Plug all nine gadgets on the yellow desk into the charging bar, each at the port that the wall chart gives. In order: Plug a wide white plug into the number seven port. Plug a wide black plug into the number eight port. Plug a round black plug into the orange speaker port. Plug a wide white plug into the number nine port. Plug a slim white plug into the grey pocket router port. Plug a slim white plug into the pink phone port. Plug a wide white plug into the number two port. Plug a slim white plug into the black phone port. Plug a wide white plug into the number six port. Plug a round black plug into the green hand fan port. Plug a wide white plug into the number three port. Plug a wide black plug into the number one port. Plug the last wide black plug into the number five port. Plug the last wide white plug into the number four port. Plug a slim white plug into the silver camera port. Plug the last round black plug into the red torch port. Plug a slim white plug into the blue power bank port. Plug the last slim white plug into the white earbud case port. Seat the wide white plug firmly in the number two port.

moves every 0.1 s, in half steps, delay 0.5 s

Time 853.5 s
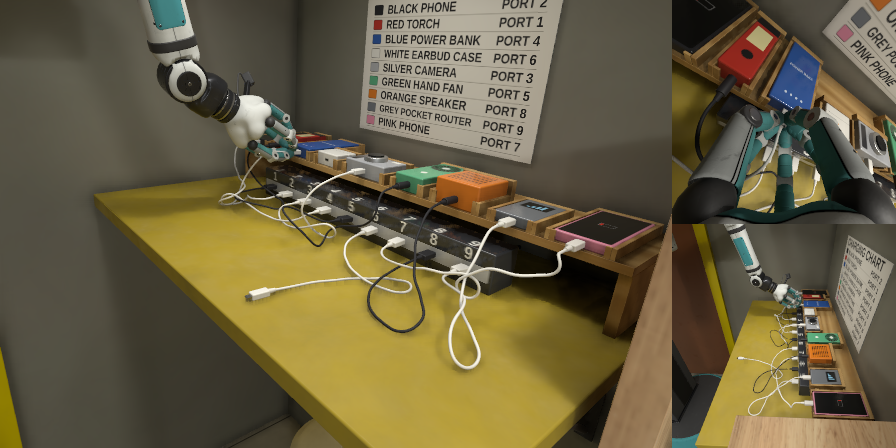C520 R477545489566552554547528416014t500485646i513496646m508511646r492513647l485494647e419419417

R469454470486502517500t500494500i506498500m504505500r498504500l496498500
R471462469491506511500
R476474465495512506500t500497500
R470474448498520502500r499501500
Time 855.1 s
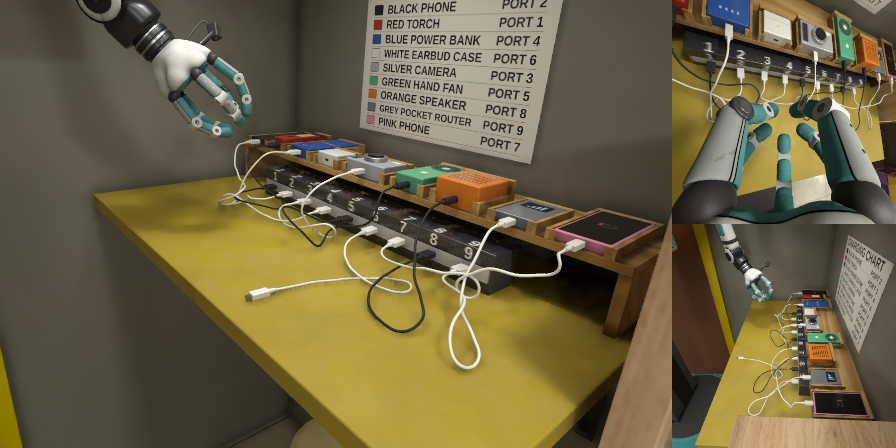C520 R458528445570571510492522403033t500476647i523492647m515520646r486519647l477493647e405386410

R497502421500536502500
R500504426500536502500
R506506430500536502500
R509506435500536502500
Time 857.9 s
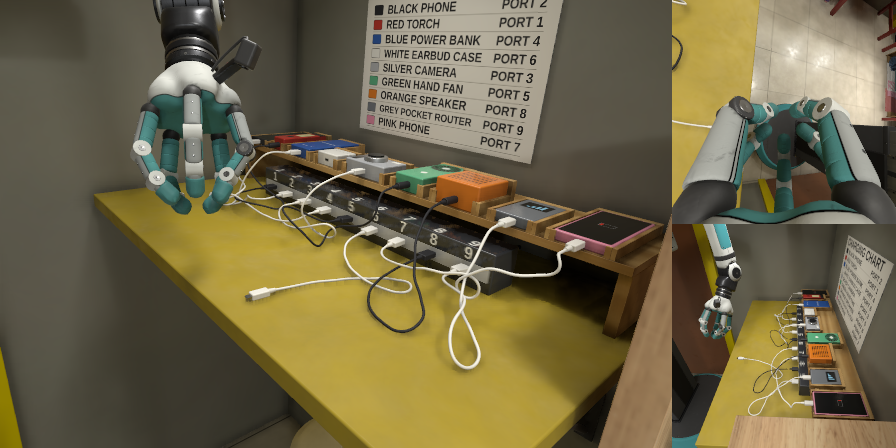C520 R467536370517577439402520497033t500476647i523492647m515520646r486519647l477493647e440389394

B543526499
B539523500
B533520500
B526516500
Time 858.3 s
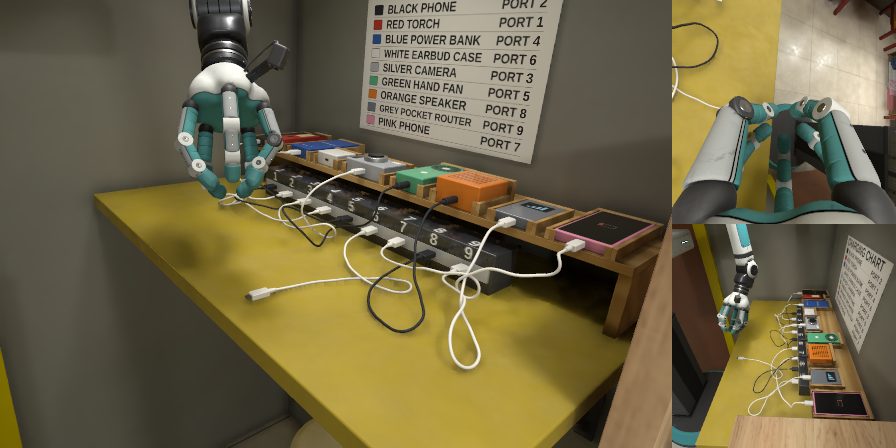C520 R474537390517577438402520497033t500476647i523492647m515520646r486519647l477493647e447389413

B517510500
B508504500
B499499500
B496497500
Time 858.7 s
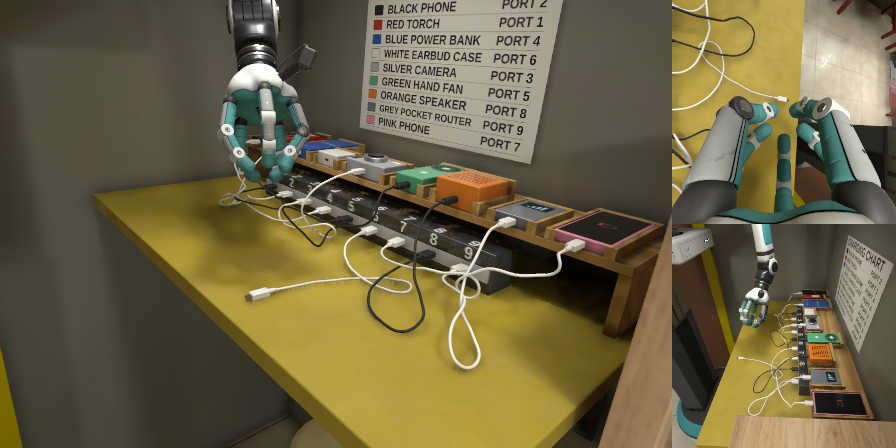C520 R480537409517577438402520497033t500476647i523492647m515520646r486519647l477493647e453389432

B491495500
hold
hold
hold
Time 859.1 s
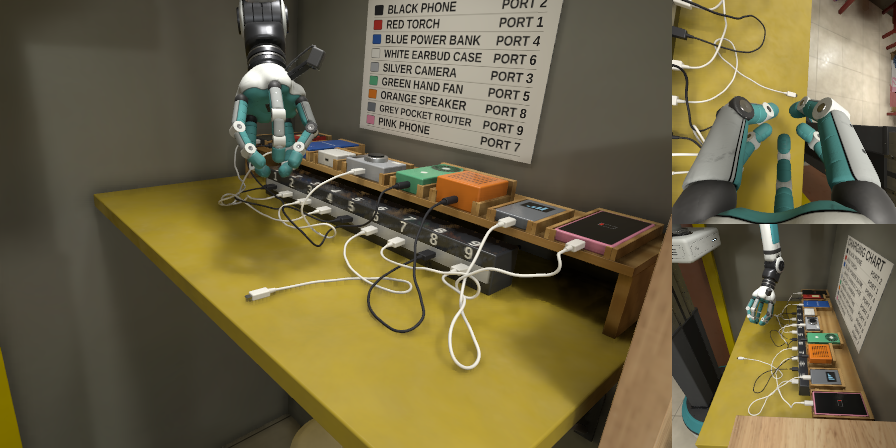C520 R481536412517577438402520498033t500476647i523492647m515520646r486519647l477493647e455389436

R502502502
hold
hold
hold
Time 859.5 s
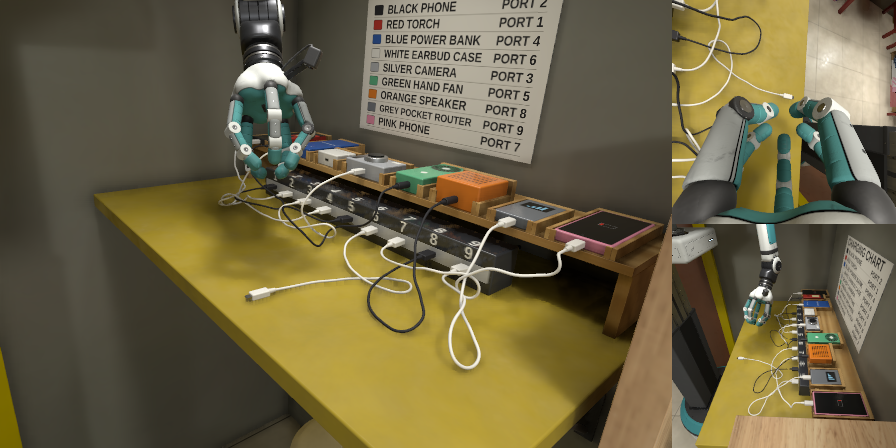C520 R480536410517577438402520498033t500476647i523492647m515520646r486519647l477493647e454389434

hold
hold
hold
hold
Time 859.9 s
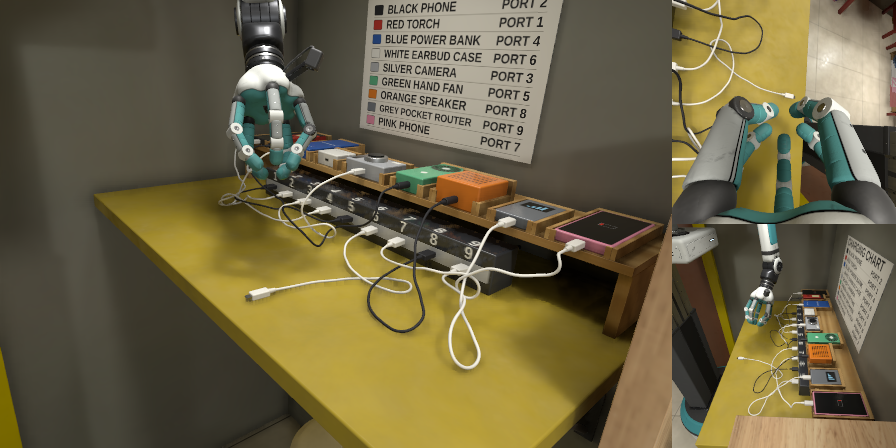C520 R480537411517577438402520497033t500476647i523492647m515520646r486519647l477493647e454389434

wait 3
R501504494500506500500
R501508488500512500500
R502516480500522500500
R505522476500530500500
R507524473500534500500
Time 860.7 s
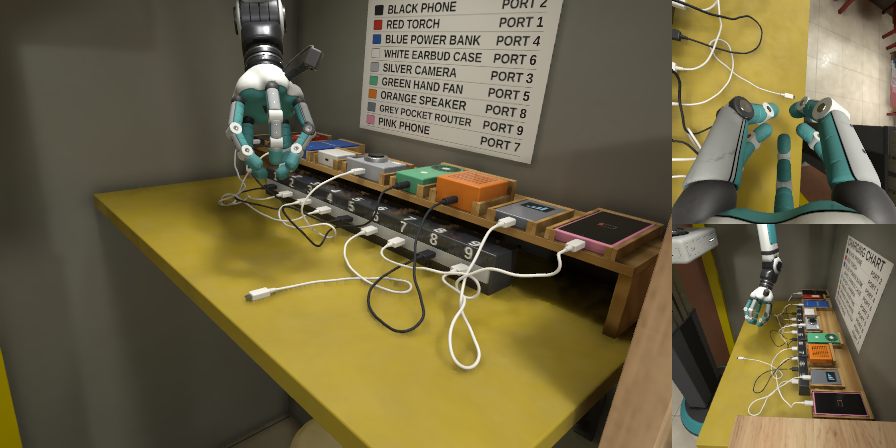C520 R480537410517577438402520497033t500476647i523492647m515520646r486519647l477493647e454389434

R507524473500534500500
R505522472502534500500
R505522472502536500500
R505520470500536500500
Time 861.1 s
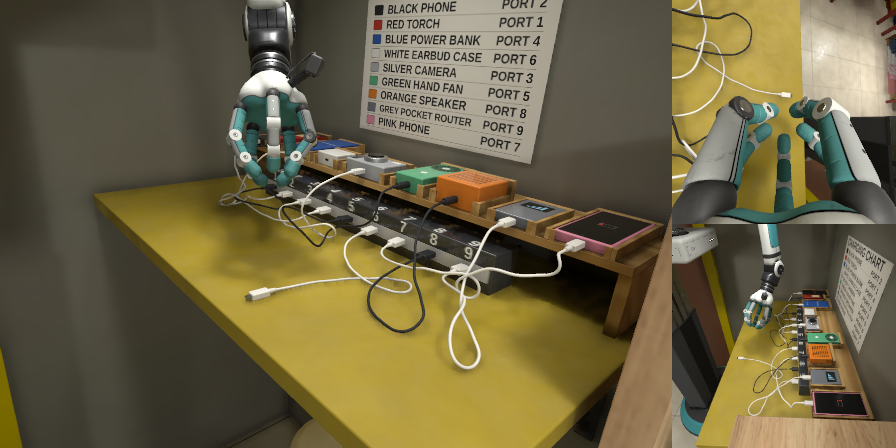C520 R481540407507577436403520513033t500476647i523492647m515520646r486519647l477493647e458393432

R505520470500534500500
R505520472500534500500
R505518472500536500500
R505520470500536500500
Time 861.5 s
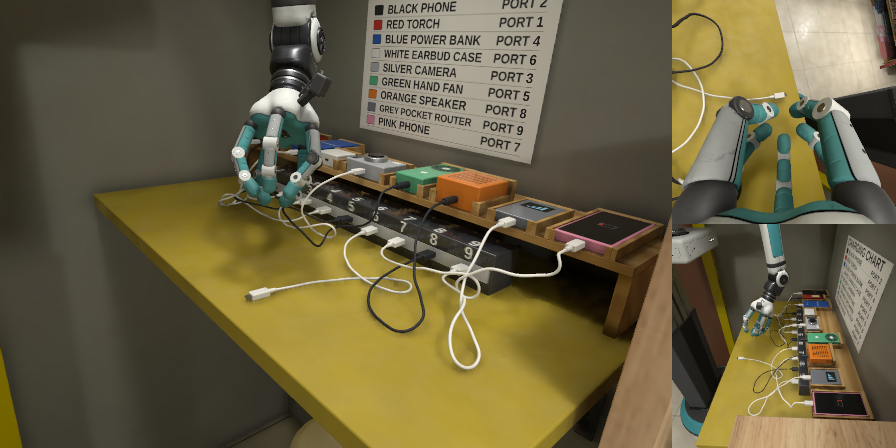C520 R482546402490577437410520539033t500476647i523492647m515520646r486519647l477493647e466399426

R505520470500534500500
R503524472500534500500
R503530472500534498500
R503536472500534500500
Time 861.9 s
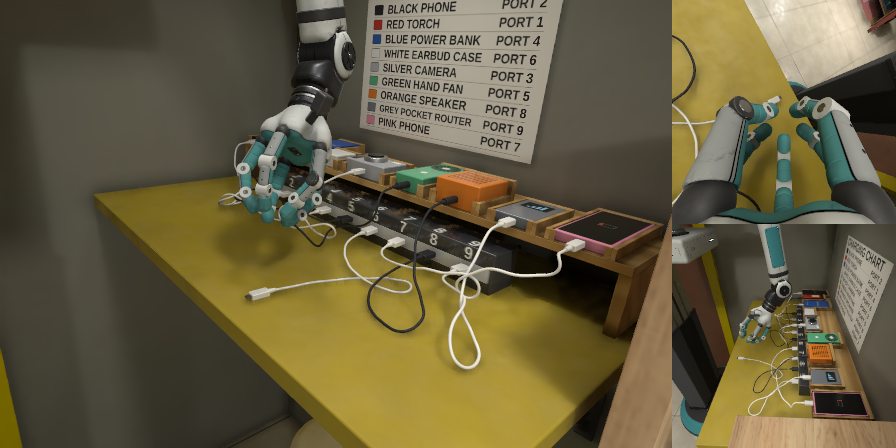C520 R483550396473577442424520562033t500476647i523492647m515520646r486519647l477493647e473405419

R503536474500532500500
R502528480500524500500
R502518486500516500500
R501508494500508498500
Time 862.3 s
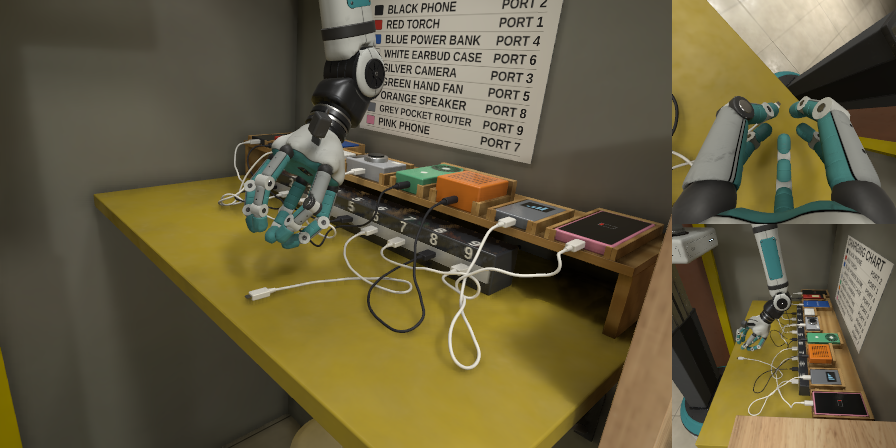C520 R483556390459577451443520579033t500476647i523492647m515520646r486519647l477493647e478411410

R498502498
hold
hold
hold
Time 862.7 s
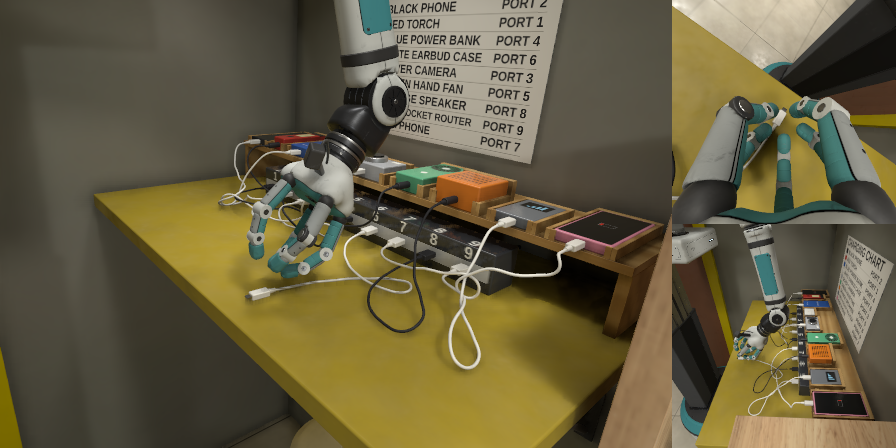C520 R484563386449576460459520589033t500476647i523492647m515520646r486519647l477493647e482419403

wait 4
R494504499
R492508499500498500500
R488514499
R488518499500498500500
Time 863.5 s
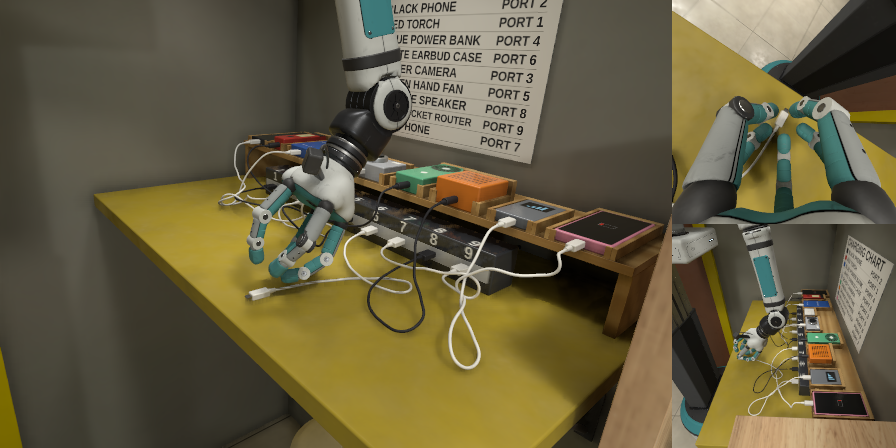C520 R484563386450577460460520589033t500476647i523492647m515520646r486519647l477493647e482419403

R490518497
R494516497500498500500
R496512498
R500508500t500502500i498501500m499499500r501499500l502500500
R506510505t500506500i495502500m497496500r503496500l505502500
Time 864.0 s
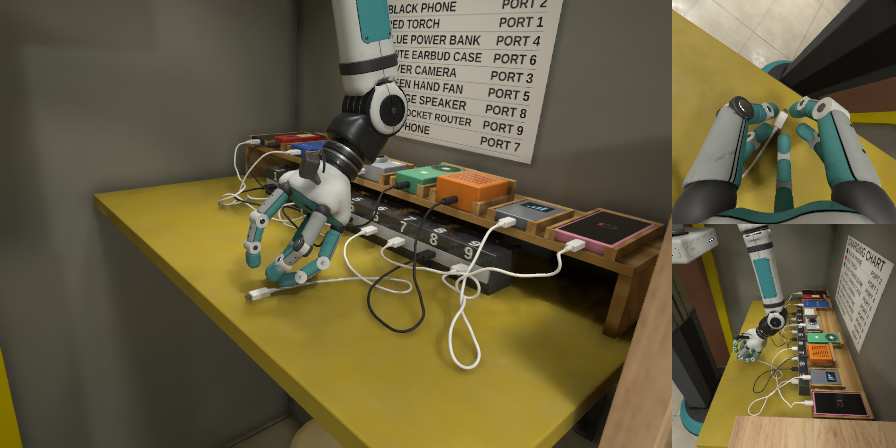C520 R482566386450577460459520589033t500476647i523492647m515520646r486519647l477493647e482422403

R509516509t500509500i492503500m495493500r504493500l508503500
R507514507t500506500i495502500m494491500r503492501l503503501
R502510502t500506500i494502500m497496500r498497502l501503502
R498508500t500503500m498498500r497499502l498502502
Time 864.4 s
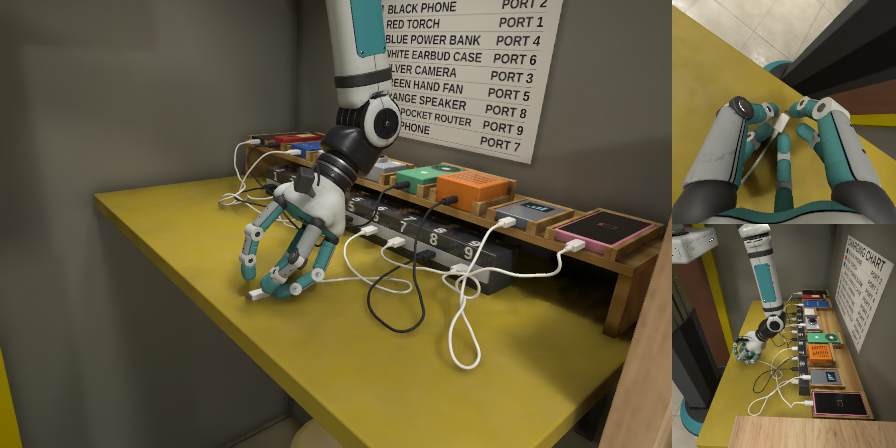C520 R482569385450576459458520588033t500476647i523492647m514520646r486519646l477493647e483424404

Rt500505498i494502497m496496497r498498499l500504500
Rt500505498i494502497m496495497r498497500l501504500
R496508500t500505497
Rt500507497i493502497m494493496r500494498l504505498
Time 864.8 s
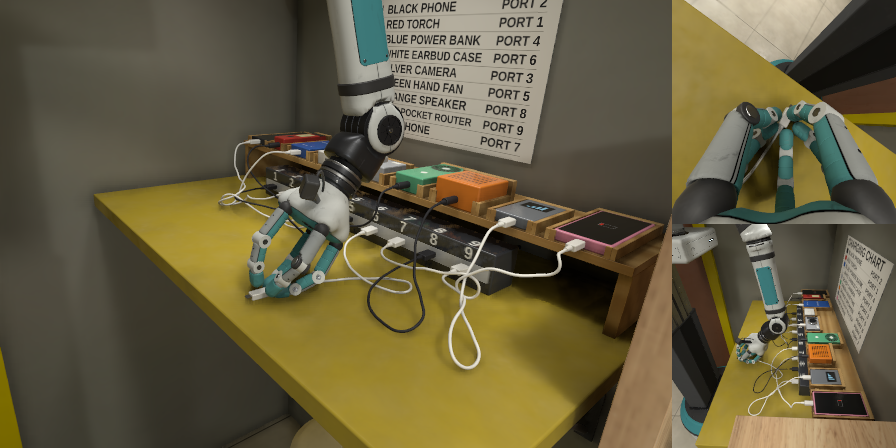C520 R483571387450576459458520588014t500484647i517495647m510513647r496511645l489493644e483427404

Rt500507496i494502497m493493495r500494498
Rt500506497i496502498m496495497r499496499l502504499
Rt500506497
R496504498
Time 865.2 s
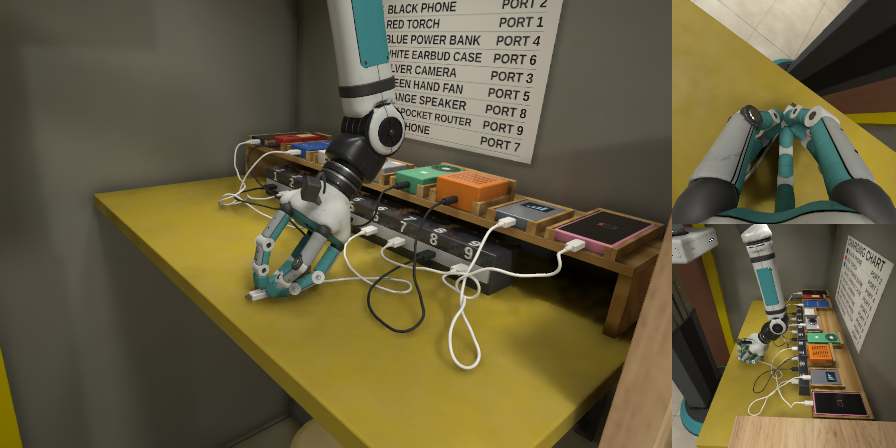C520 R484572387450576459458520588010t500486647i511496645m509511646r497510644l492494644e483428404

hold
hold
hold
R496502500
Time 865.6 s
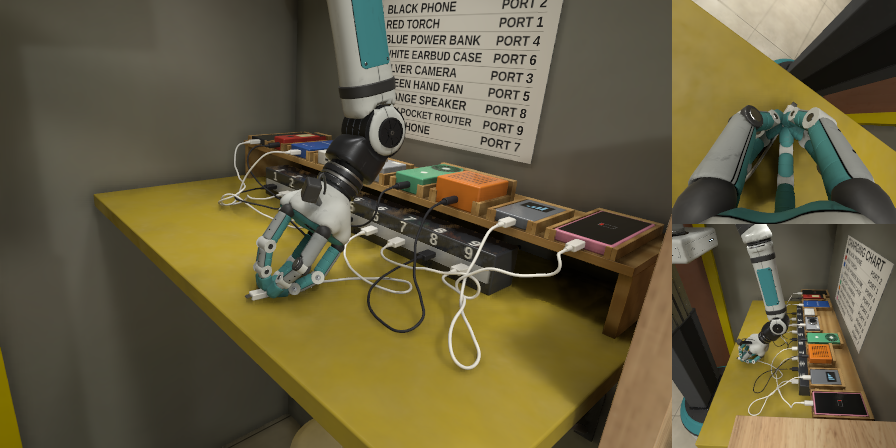C520 R484572387450576459458520588007t500487647i509496644m507509646r498509644l493494644e483428404

R496496500
R496490500
R498484500t500506497m497495497r500495498l504503498
R498482498t500507496i495502497m496494496r501494496l505503496
R498482498
R496480498
R496480498t500502500i501500502m499500501r496502502l496500502
Rt500501499i501500500m498499499r499499500l500502500
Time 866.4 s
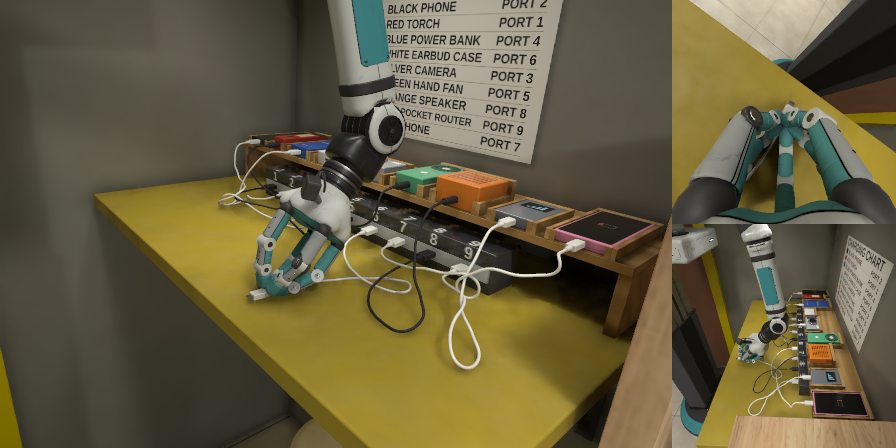C520 R483571387450576459458520588007t500487647i509497644m507509645r496510645l491496645e482426404

R498496500t500505497i496501497m496494496r503495497l504504497
R498498500i494502496m495493495r505493496l507503496
Rr504493496
hold
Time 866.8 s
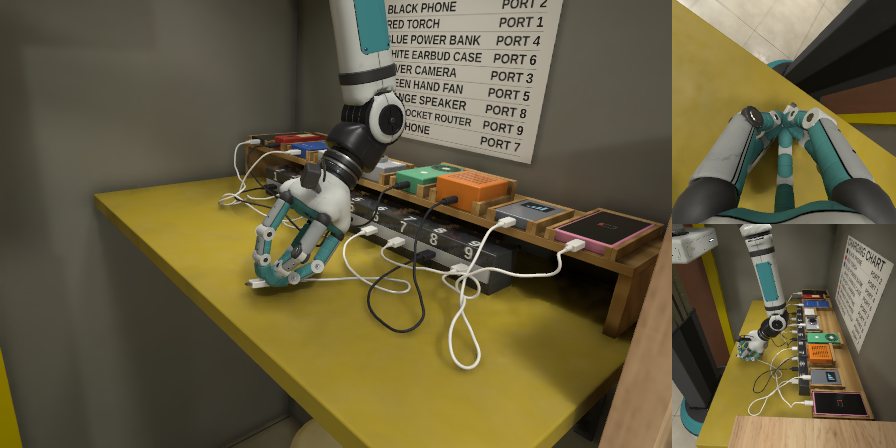C520 R483567387450577459458520588006t500489646i509497644m507509645r495509644l491495644e482422404

hold
hold
hold
Rt500502499i499500500m499498499r501498499l502502499
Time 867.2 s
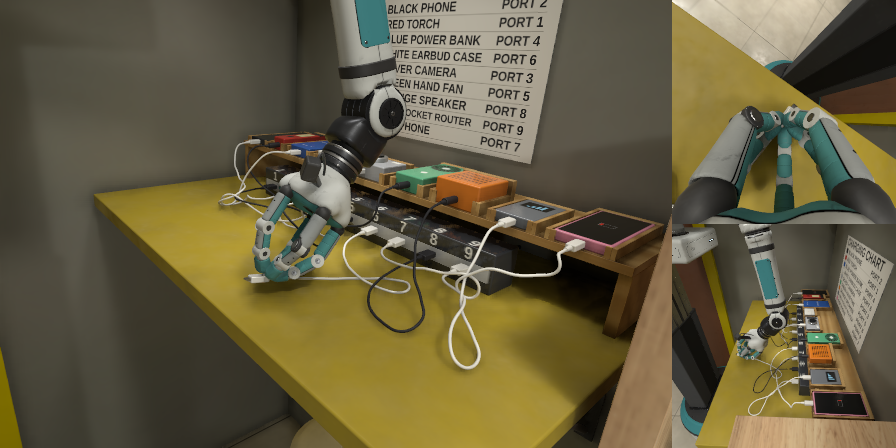C520 R483566387450576459458520588007t500489646i509497644m507509646r494510645l490495645e482421404

Ri499500500
Rt500502499i500501500m498498499r500498499l501502499
hold
R498498500500498500500
R502496502500492500500m498497498r502497499
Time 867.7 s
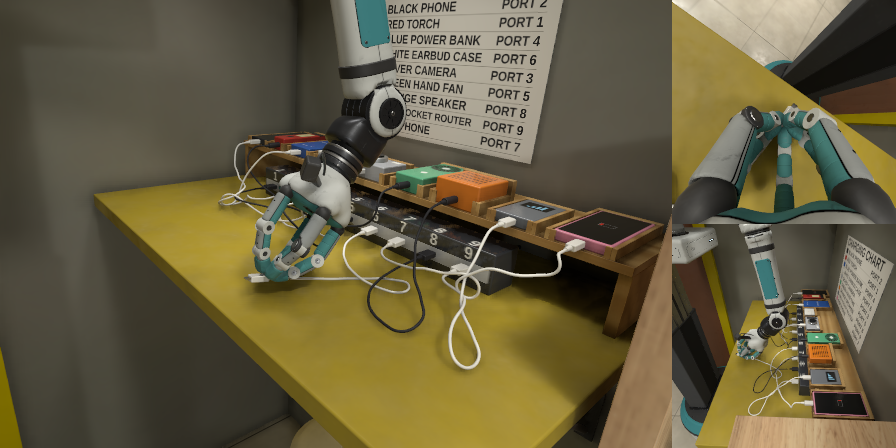C520 R483566387450576459458520588007t500488646i509497644m507509646r494510645l490495645e482421404

R506492505500484502500
R507486509498476502500l503502499
R511482513498468502500i499500499r502497498
R510482515498464502500
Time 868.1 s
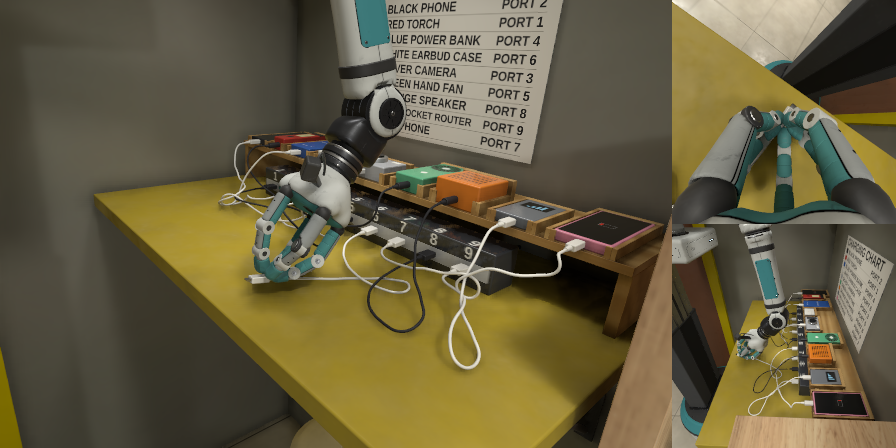C520 R483566387450576459457520588009t500488646i509497645m507510646r493510646l489496646e482421404

R511482513496464502500
R511482513496464502500r501497498
R513482514496462502500
R513484514496462502500
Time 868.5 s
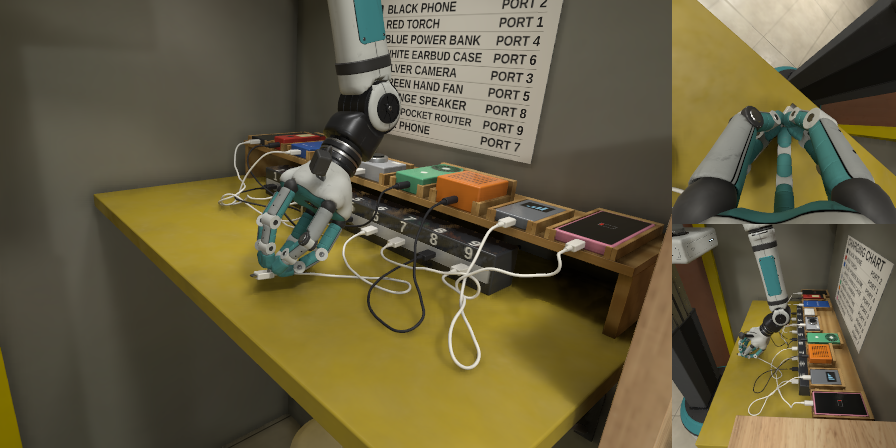C520 R485563389458575450442520579009t500488646i510497645m507510646r493510646l489496646e480420410

R509486511496464502500
R509488509498464502500
R507490509498464500500
R507492507496464500500
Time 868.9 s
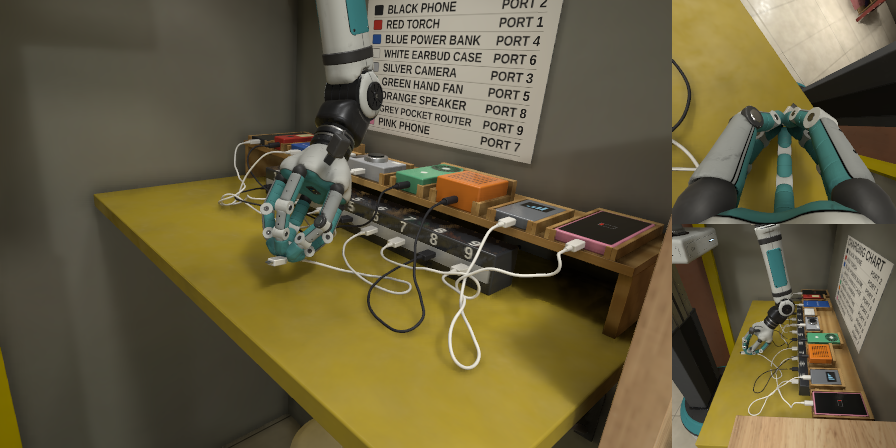C520 R489559392473573438422521559009t500488646i510497645m507510646r493510646l489496646e477417418

R507492507496462500500
R507492507498462500500
R507492507498464500500
R507492507498464498500
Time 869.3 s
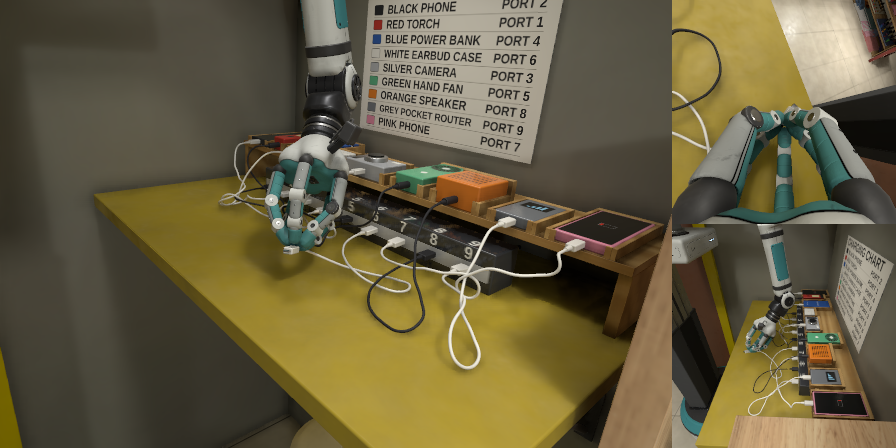C520 R492557394490571431409521535009t500488646i510497644m507510646r493510646l489496646e473414424

R507492505498462498500
R507492505496462500500
R507492505496464500500
R507492507498464498500
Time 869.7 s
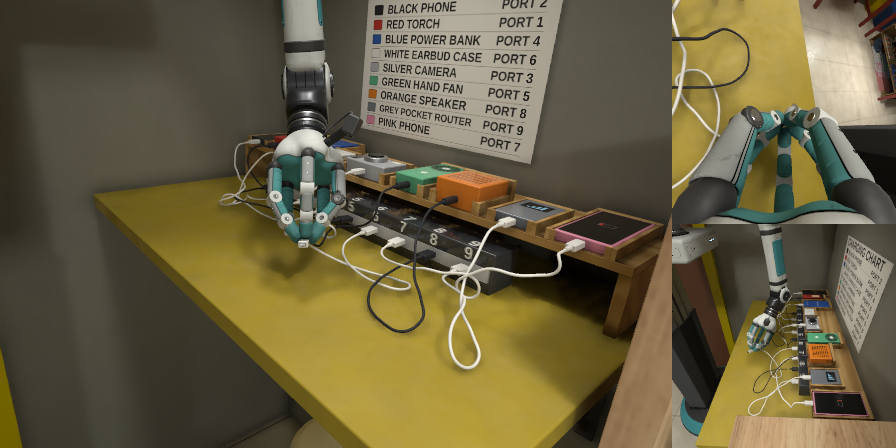C520 R494555396510570429403522507009t500488646i510497644m507510646r493510646l489496646e470412429

R507492505498464498500
R509492505498462498500
R509492505498462498500
R508492503498464496500
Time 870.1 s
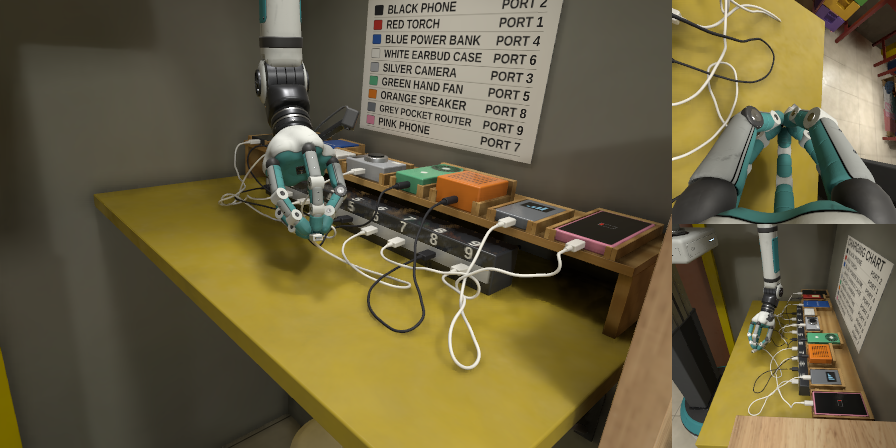C520 R497554398531568433405522479009t500488646i510497644m507510646r493510646l489496646e467410432

R508492503498464496500
R506492505498462498500
R501492506500462498500
R493494509502464500500
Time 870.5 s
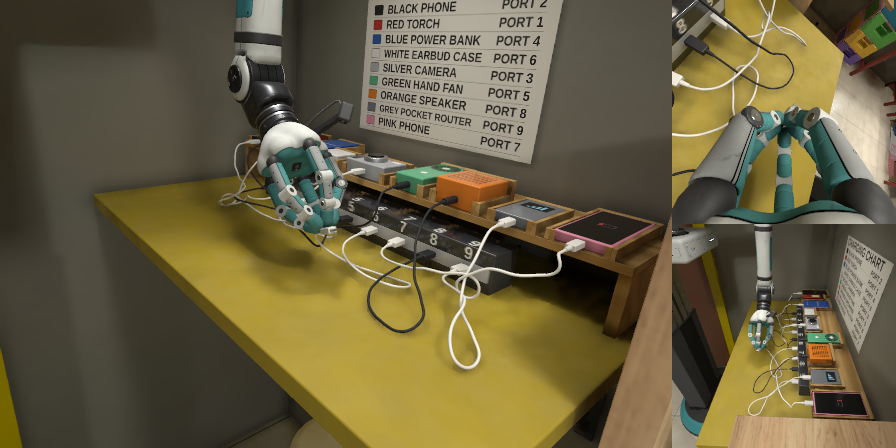C520 R499552400549567444415523452009t500488646i510497644m507510646r493510646l489496646e466409433

R487494511502464500500
R483492512500462500500
R478494514500462502500
R478494514502464502500
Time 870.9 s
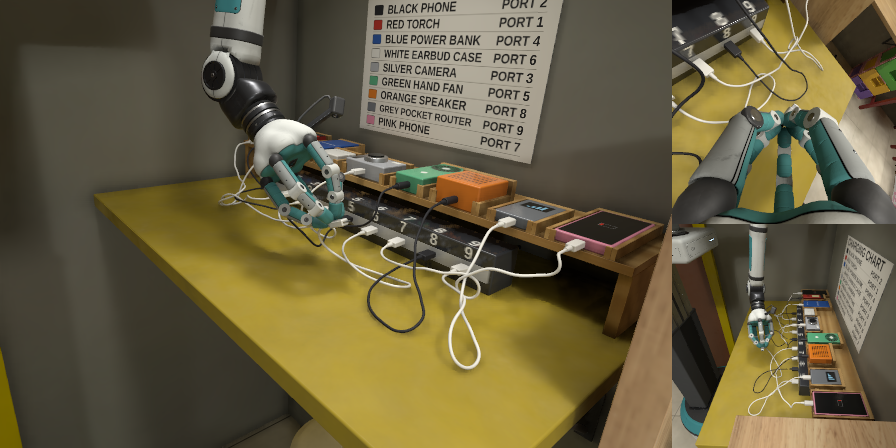C520 R501551402564565460432524430009t500488646i510497644m507510646r493510646l489496646e467408431

R479494512502464502500
R479492512502462502500
R480492514502462504500
R480494514500462504500
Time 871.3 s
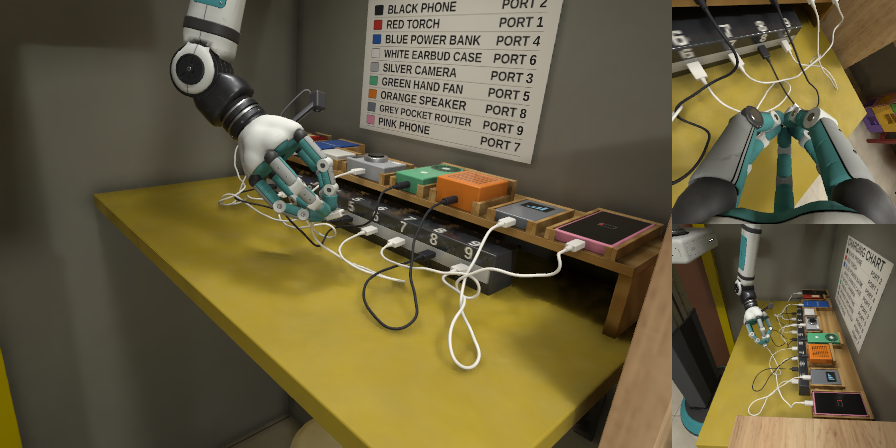C520 R498550406572566479454523414009t500488646i510497644m507510646r493510646l489496646e468408429

R480494514500462502500
R480492514502462502500
R480492514502462502500
R481494512500462502500
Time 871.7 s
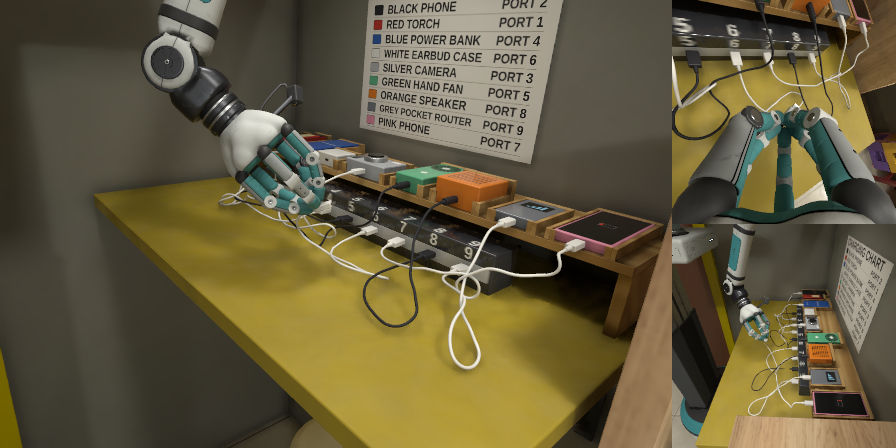C520 R493548410574568500479523405009t500488646i510497644m507510646r493510646l489496646e472408423

R482494514500464502500
R482492518500464502500
R479494528500468504500
R477496546498474504500
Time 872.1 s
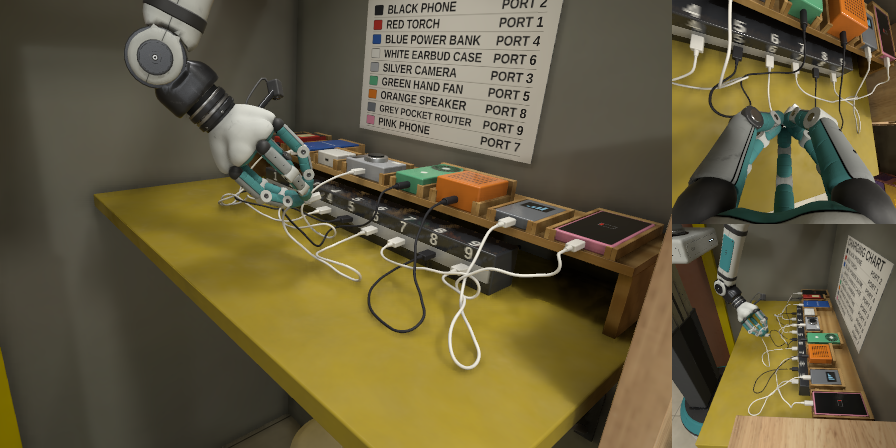C520 R489547414569569521507523403009t500488646i510497644m507510646r493510646l489496646e476408413

R475496564498480504500
R473498575498486504500
R472498583498490504500l503501498
R470496583498490504500
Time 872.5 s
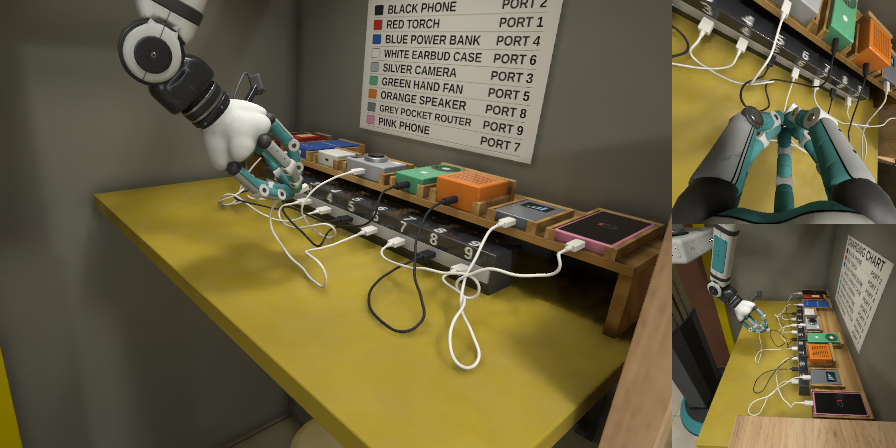C520 R484546419560571538531522408009t500488646i510497644m507510646r493510646l489496646e478406405

R477496582495490506500
R493496578493492505500
R512496574491494505500
R536492571489496507500
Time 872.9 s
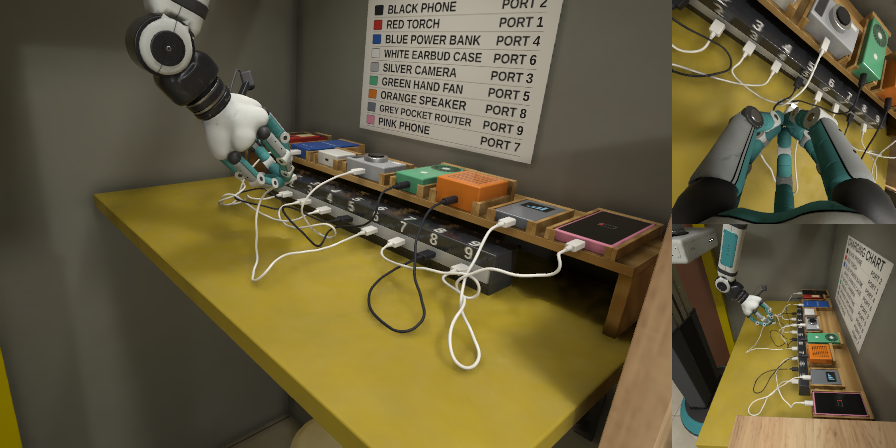C520 R478546436553573543542521412009t500488646i510497645m507510646r493510646l489496646e470402423

R551492564487498509500
R554492556487498509500
R547494548489498505500
R533496530494500503500
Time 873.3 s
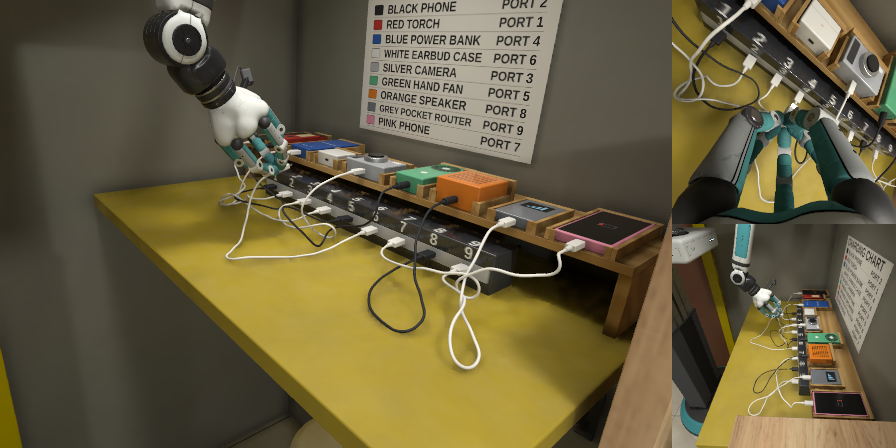C520 R476546454548577542546518413008t500488646i510497645m507510646r493510646l489496646e457396436

R517498514
R508498503
hold
hold
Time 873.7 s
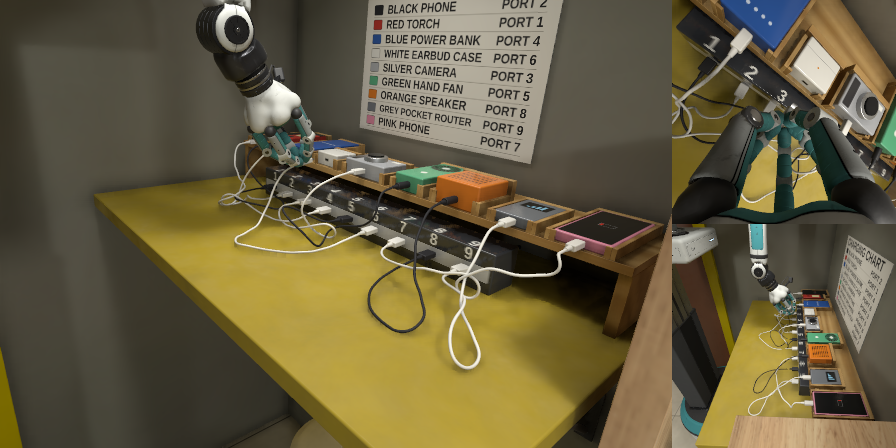C520 R487545467543583535547513413008t500488646i510497645m507510646r493510646l489496646e453391437

hold
hold
hold
R500498496
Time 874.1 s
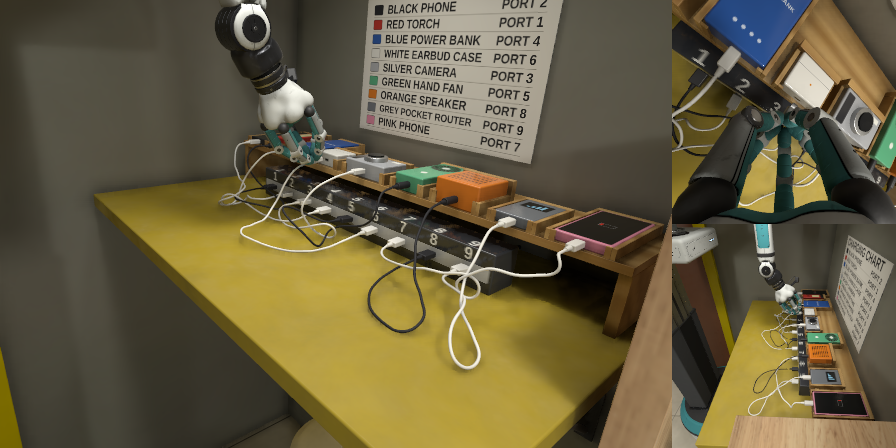C520 R490545469542584534547512412008t500488646i510497645m507510646r493510646l489496646e453391437

R501498494
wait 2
R500500500502502502500
R502500502507506507500
R502502502513510512500
R502502502515510514500
R502502502513508514500
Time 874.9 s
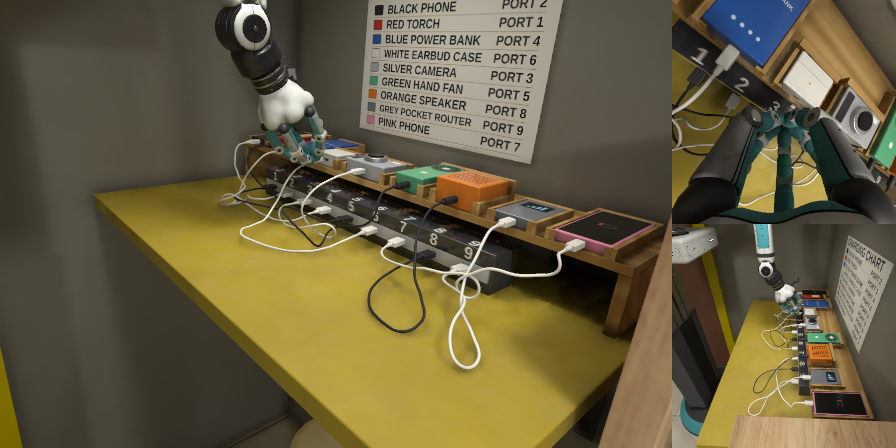C520 R490545469542584534547512412008t500488646i510497645m507510646r493510646l489496646e453391437

R500502500511508509500
hold
hold
R500498498
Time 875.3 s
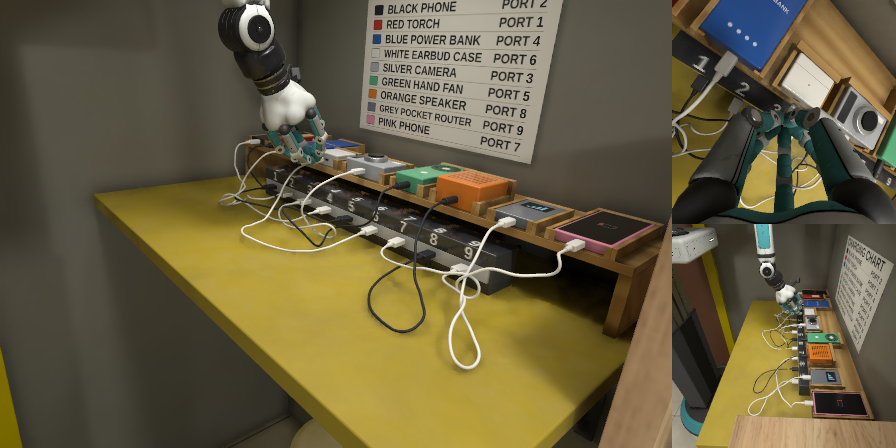C520 R490545470539584537541521411008t500488646i510497645m507510646r493510646l489496646e455392435

hold
R500498498500500502500
R502496498
R504496498500500502500
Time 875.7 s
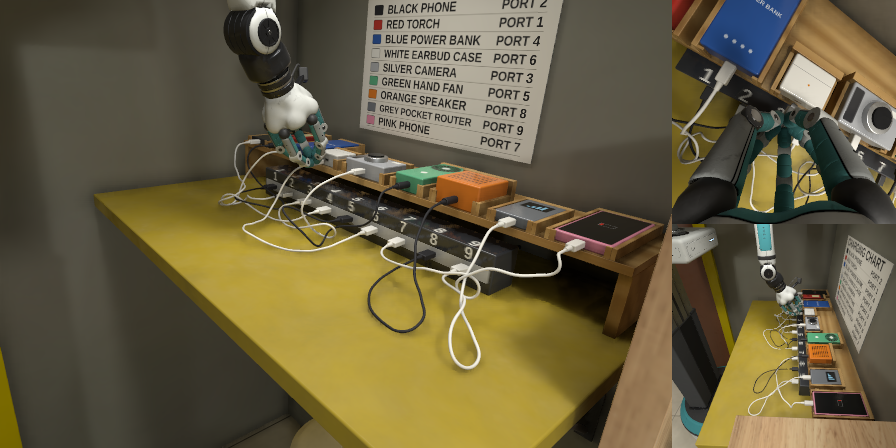C520 R490546471536584541536528411008t500488646i510497645m507510646r493510646l489496646e456393435

R504496498498500502500
R504496500498500502500
R504496502
R506498503
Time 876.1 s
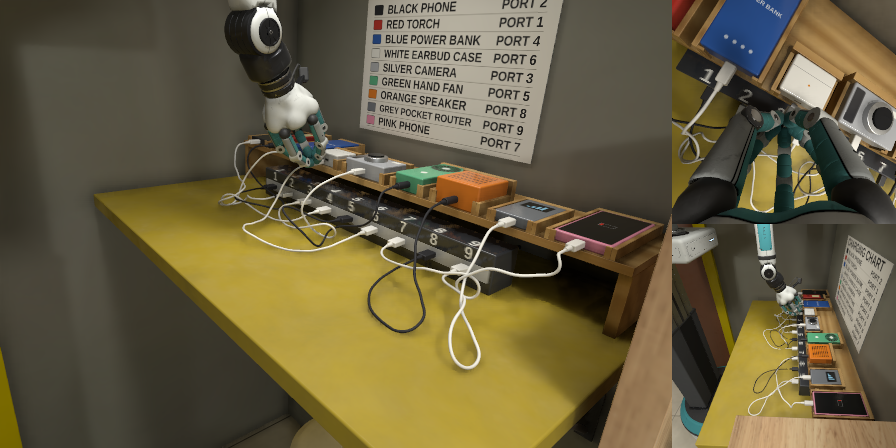C520 R490546471536584541535528411008t500488646i510497645m507510646r493510646l489496646e456392434

hold
R504498500
hold
hold
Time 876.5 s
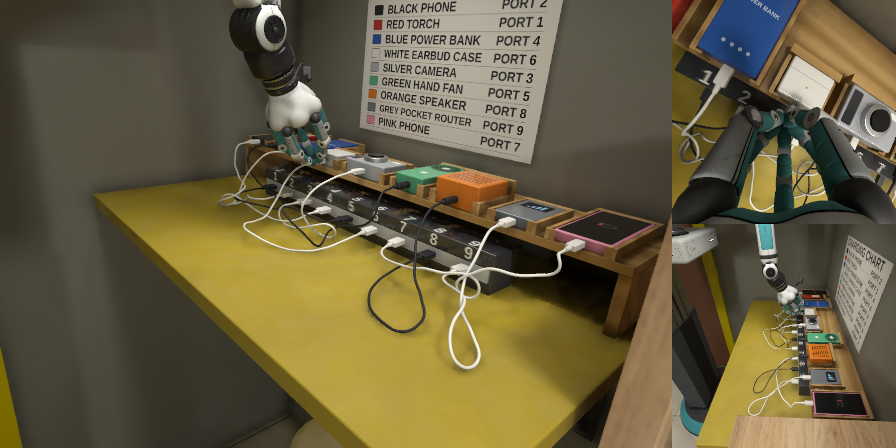C520 R491546471534585539535527410009t500488646i510497644m507510646r493510646l489496646e456392434

R504496498502496498500
R506496499504494496500
R506494497507490495500
R506494497507488493500
R508496499507492493500
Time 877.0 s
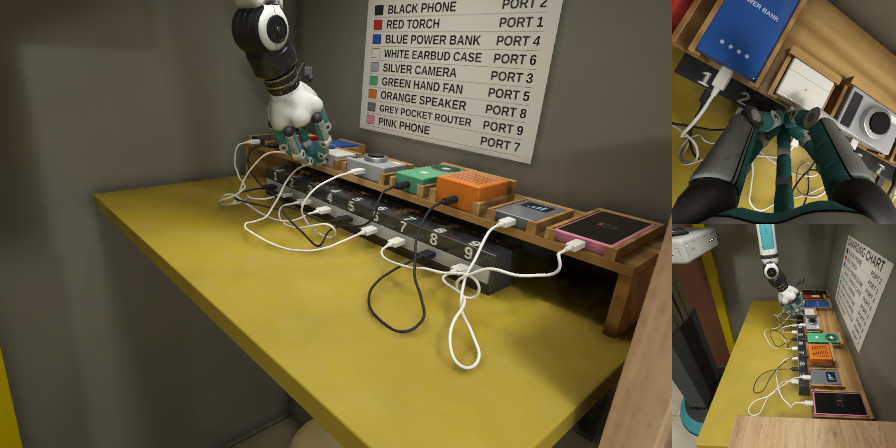C520 R492546472534585539535527410009t500488646i510497644m507510646r492510646l488496646e456392434

R510496501507496493500
R511496505505498494500
R513496508505500494500
R513496510507500495500
